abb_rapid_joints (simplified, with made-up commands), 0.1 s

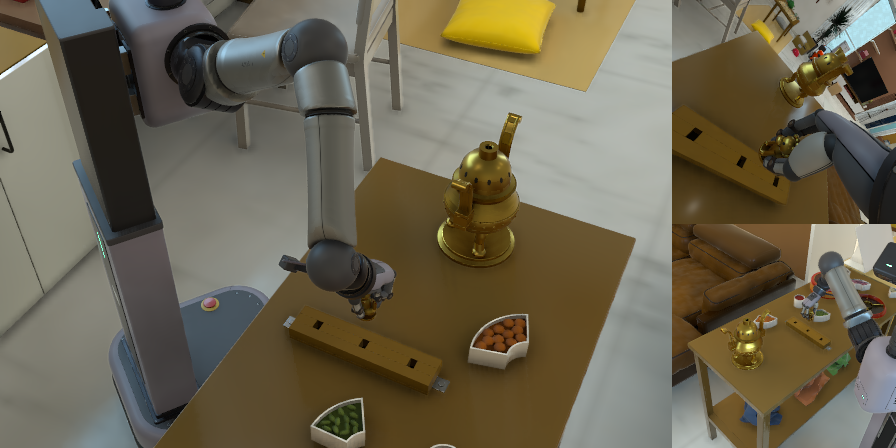R joints 152 47 -88 91 61 -79 -151, 148 -551 116, 0 0 -100, 91 41 0, 17, tips 13 20 104, 20 48 105, 5 51 105, -8 34 48. Torso joints 750. Base. Camera -262 -1276 1071, 32 65 -69, 89 -45 -1
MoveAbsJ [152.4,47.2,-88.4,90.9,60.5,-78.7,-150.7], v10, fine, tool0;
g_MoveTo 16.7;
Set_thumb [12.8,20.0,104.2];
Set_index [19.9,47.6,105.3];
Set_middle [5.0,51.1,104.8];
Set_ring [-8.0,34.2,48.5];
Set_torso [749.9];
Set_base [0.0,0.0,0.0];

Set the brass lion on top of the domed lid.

MoveAbsJ [152.2,37.0,-90.9,93.7,60.3,-84.4,-144.9], v500, fine, tool0;
g_MoveTo 1.3;
Set_thumb [13.8,33.0,101.1];
Set_index [18.9,41.1,102.8];
Set_middle [4.5,46.8,103.0];
Set_ring [-8.0,35.2,47.4];
Set_base [-0.1,0.0,0.0];
